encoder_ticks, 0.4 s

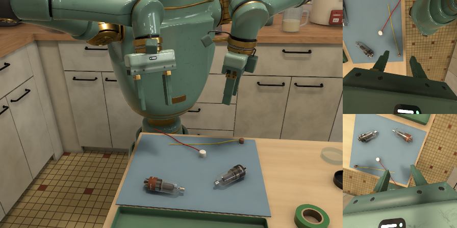R joints 139 53 -115 134 121 -94 111, 429 -221 159, 29 -6 -95, -10 -99 3, 56. L joints 120 11 -101 91 141 -93 141, 465 -21 144, -6 -11 -99, -61 79 -5, 57. Torso joints 256. Camera 1011 -487 484, -77 41 -49, 48 88 -2
3627,2653,739,3570,3422,975,3310,56,3416,2176,899,3085,3656,992,3655,57,256

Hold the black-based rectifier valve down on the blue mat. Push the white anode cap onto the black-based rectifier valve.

3538,2472,713,3573,3174,1020,3570,56,3352,2063,859,2797,3662,1049,3755,57,256
